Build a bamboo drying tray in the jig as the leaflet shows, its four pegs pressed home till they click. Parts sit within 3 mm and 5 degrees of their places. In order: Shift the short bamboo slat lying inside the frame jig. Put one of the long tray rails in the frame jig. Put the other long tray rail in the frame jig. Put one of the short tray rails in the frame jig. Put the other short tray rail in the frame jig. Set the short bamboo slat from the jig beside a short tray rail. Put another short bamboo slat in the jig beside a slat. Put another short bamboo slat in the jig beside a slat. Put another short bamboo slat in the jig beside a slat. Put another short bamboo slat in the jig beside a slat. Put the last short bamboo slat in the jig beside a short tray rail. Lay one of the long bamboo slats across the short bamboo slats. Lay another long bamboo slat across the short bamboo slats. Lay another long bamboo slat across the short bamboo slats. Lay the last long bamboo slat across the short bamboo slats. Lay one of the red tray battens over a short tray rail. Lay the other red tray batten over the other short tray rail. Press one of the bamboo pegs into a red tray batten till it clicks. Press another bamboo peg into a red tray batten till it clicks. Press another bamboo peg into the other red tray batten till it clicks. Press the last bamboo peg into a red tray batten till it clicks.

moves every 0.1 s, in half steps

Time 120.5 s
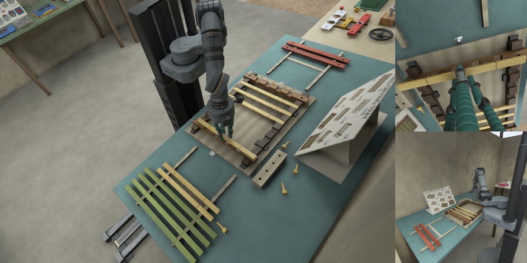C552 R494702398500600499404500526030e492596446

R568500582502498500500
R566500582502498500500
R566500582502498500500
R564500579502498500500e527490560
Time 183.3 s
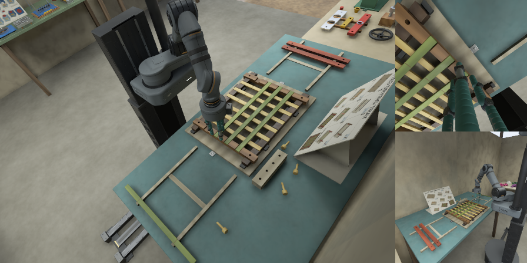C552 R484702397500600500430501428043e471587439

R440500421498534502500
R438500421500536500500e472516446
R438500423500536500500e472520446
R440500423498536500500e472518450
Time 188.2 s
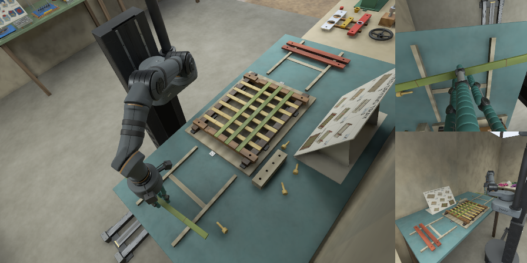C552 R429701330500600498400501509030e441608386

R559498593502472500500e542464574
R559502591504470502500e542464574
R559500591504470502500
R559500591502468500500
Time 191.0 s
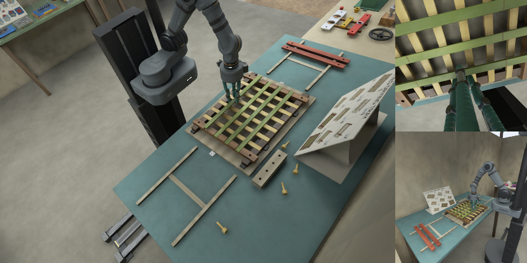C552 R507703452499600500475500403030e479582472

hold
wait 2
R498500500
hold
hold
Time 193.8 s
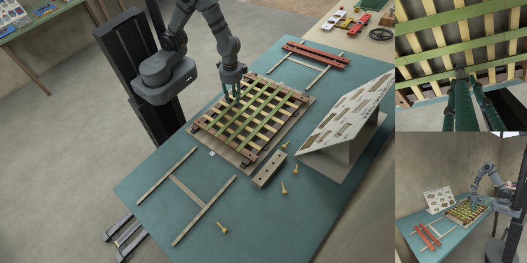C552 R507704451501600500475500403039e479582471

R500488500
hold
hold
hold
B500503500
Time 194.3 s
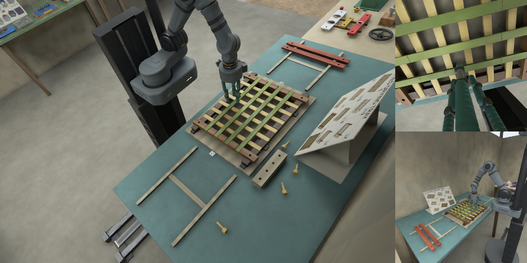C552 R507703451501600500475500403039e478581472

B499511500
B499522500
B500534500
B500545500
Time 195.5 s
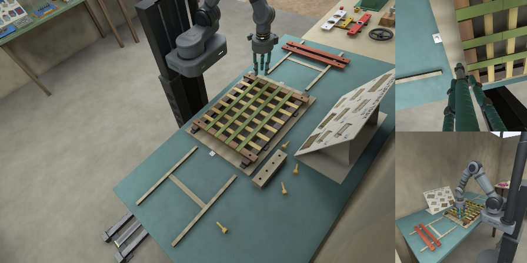C552 R550703496501600500475500403039e521581516

B500539500
B500530500
B500519500
hold
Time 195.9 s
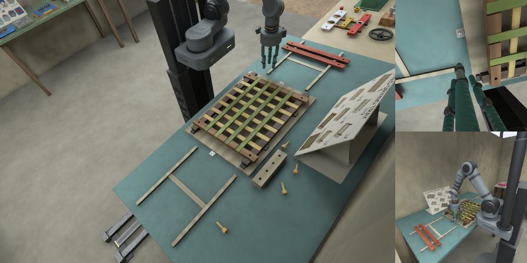C552 R560703506501600500475500403039e531581526

hold
hold
hold
hold
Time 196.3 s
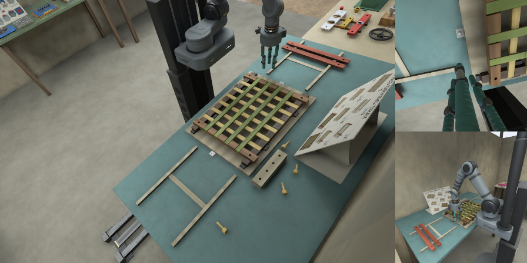C552 R559703505501600500475500403039e531581525

hold
hold
R512496505500506500517
R527492510500514500500
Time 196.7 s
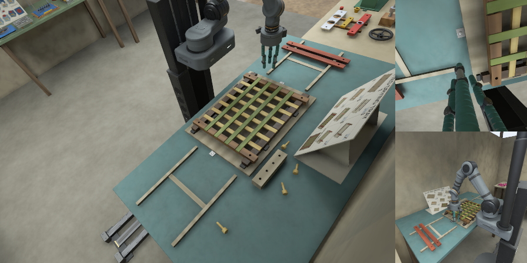C552 R560702505501600500473500404040e531581526

R541492515500522500500
R549492516500528500500
R549492516500532500500
R549494516500534500500
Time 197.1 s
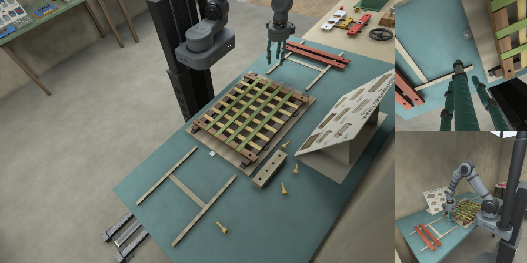C552 R570700509500600500454500411056e536583529

R545496516500536500500
R543498516500536498500
R541500515500534498500
R539498513500534500500
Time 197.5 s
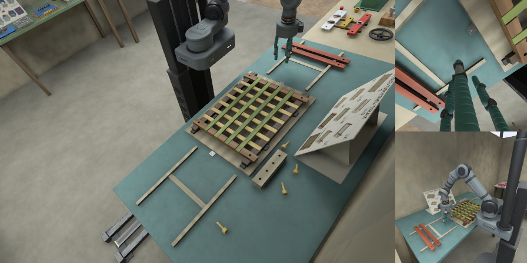C552 R580700513500600500432500427056e541585530

R537500513500534500500
R537500513500536498500
R537500513500536498500
R537500513500534498500
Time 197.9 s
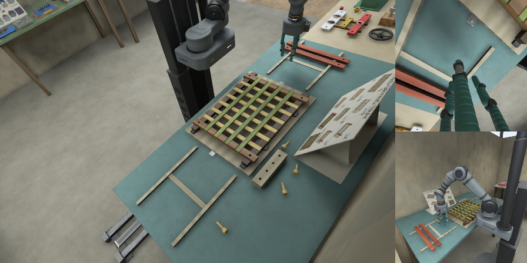C552 R587700515500600500416500446056e546588532

R537500513500534500500
R537500513500534500500
R537500513500534498500
R539500513500534498500
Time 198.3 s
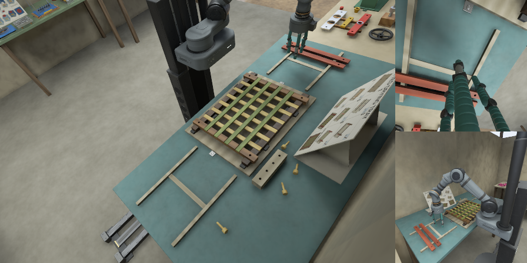C552 R595700518500600500405500470056e551592533

R541500515500536500500
R541500515500534500500
R543502516500534498500
R547502516500534498500
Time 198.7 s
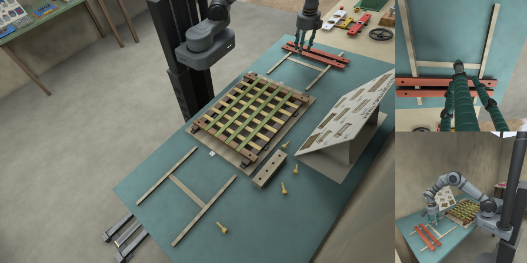C552 R606700522500600500400500500056e556596534

R551504518500534500500e529536508
R557510519500534500500
R557522521500526498500
R553532518500516498500
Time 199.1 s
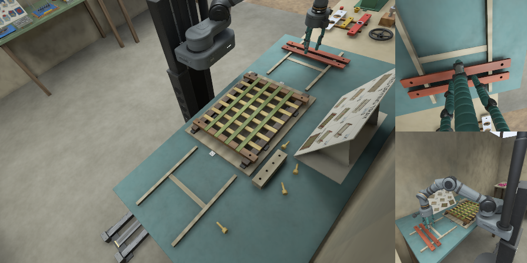C552 R618702527499600500403499525056e565605535

R537536513
R518532505
R506518502
R502504500
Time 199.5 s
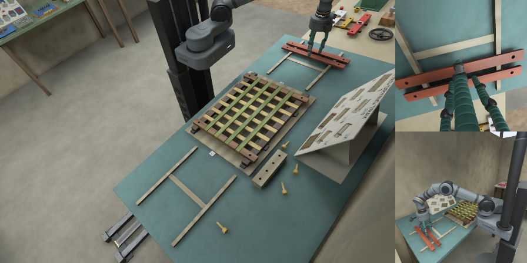C552 R623709528499600500404499528056e570612535

R500500500500500498500
hold
R500502500500500500497
R500510496498500498500
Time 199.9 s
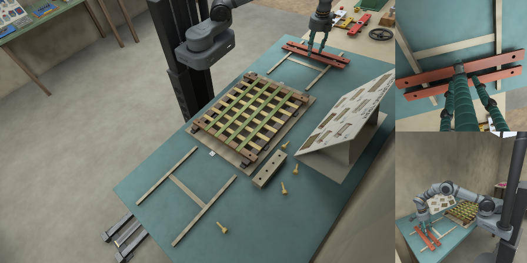C552 R623709528500600500404500528056e569612535

R500518496
R498520498
R498518500
R500510500
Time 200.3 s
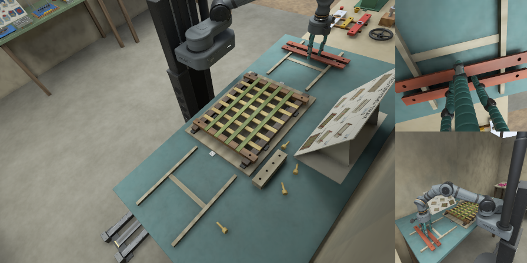C552 R623713528501600500404501528053e569613535

hold
hold
R500500500500500500480
hold
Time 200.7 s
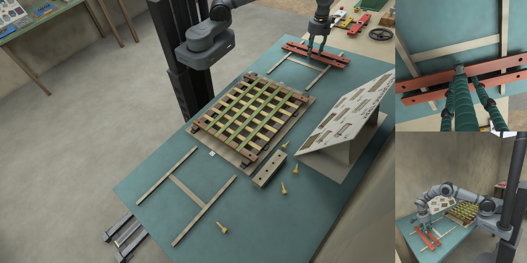C552 R623713528501600500404501528051e570614535

hold
hold
hold
hold
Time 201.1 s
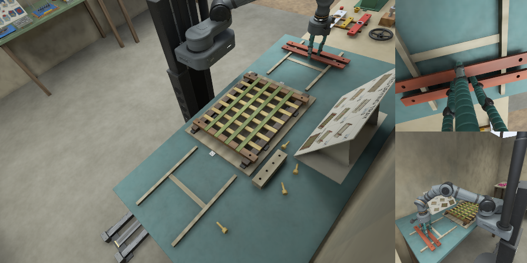C552 R623713528501600500404501528044e570614535

hold
hold
R500498500
R500486500
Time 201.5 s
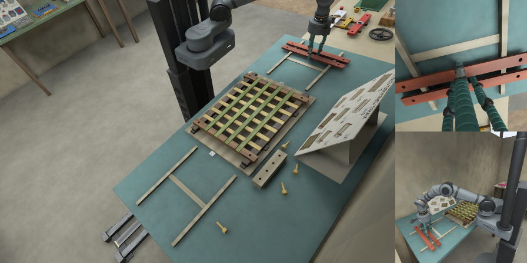C552 R623713528501600499404501528043e570614535

R500472500
R496464496
R487460489
R465460467
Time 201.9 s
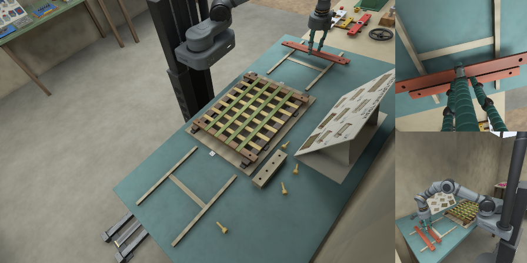C552 R621705526501600499404502528043e567608535

R442464449
R429476438
R423490432500498502500
R421498429e454474468
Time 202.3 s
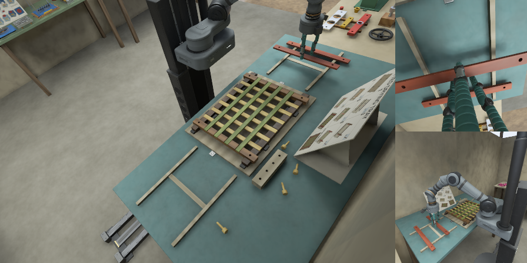C552 R605701511502600500404502527043e557598529

R419500429500498504500
R419500429
R422500427
R422500427500498502500
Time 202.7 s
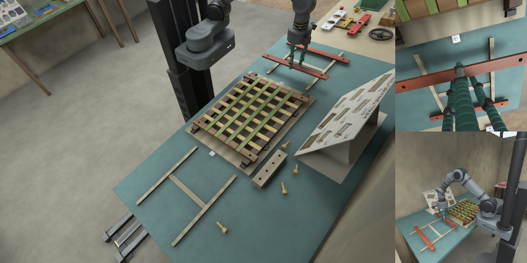C552 R589701497501600500403501526043e547592521

R421500429
R421500431
R423500432
R429502436502500502500e469496461
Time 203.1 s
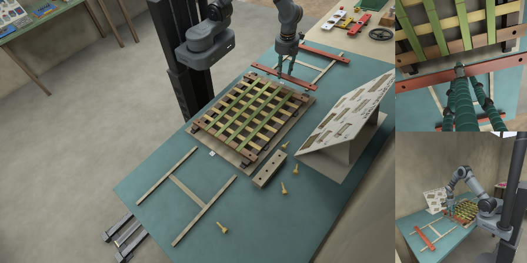C552 R572701482501600500403501525043e538588512

R436506443e471500466
R453510458
R470512473
R487508487
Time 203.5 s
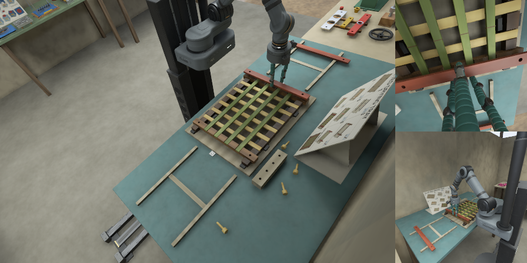C552 R561703472500600501403500525043e534589506

R496502496
hold
hold
R502506498498498500500
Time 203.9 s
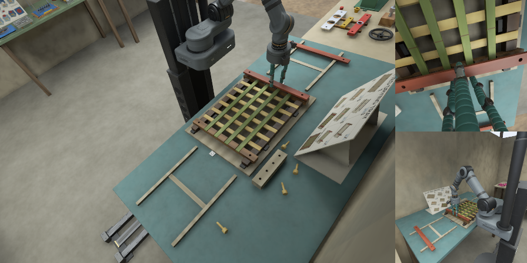C552 R561703471500600500403500525043e534589505

R502514498496498500500
R500512500
R498508500
hold
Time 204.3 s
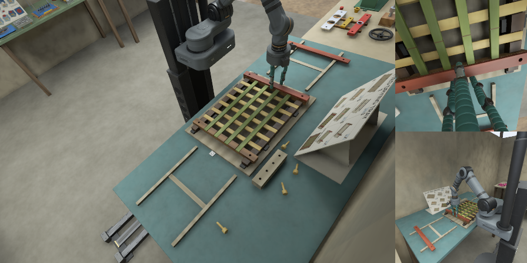C552 R560706471500600499403501524043e534590505

R500504500500500500510
R502502500500500500509
hold
hold
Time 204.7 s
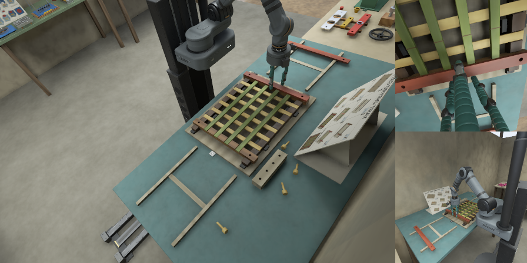C552 R561706471500600499403501524052e535591505

hold
hold
R500486500
R500474500500500500504
R507472507
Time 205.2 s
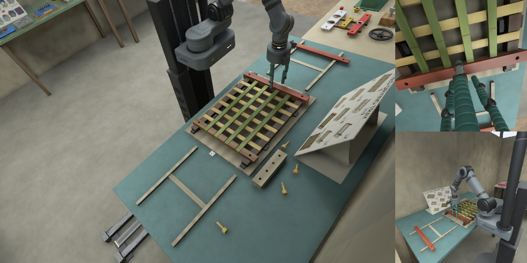C552 R561702471500600499403501524056e534589506

R519478518
R537486535
R556490551
R567494562
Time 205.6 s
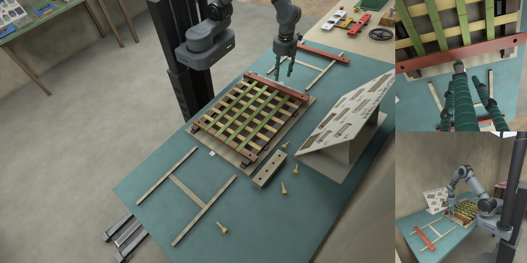C552 R571699480500600499403501524056e537588511

R573498568500502500500
R575500568
R573502568e535518537
R573502566e535526537
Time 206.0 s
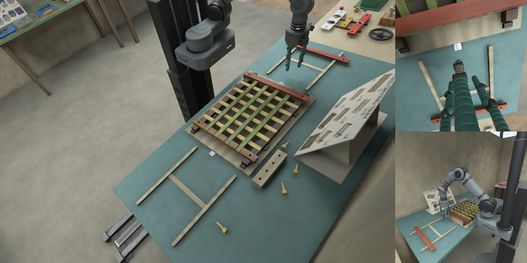C552 R587699496500600499403500525056e545590520

R573500566502502498500
R575500568
R575502566
R575500566500502498500
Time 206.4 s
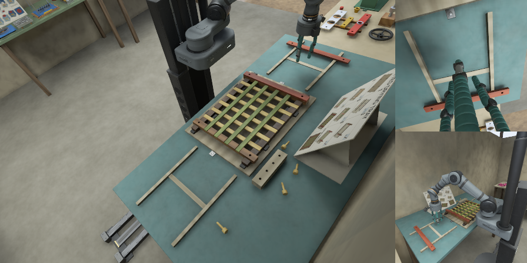C552 R603699511500600499404500527056e554596527

R575500566
R573500566
R573502566
R571506564502502498500
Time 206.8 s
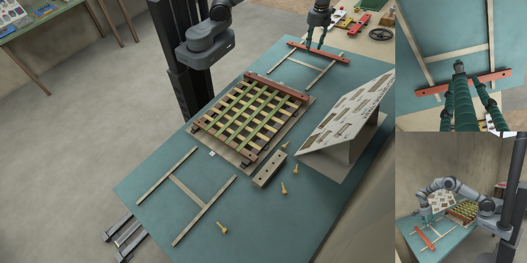C552 R620699526500600499404500527056e564603534

R567512560
R558524549
R545536540
R528538524
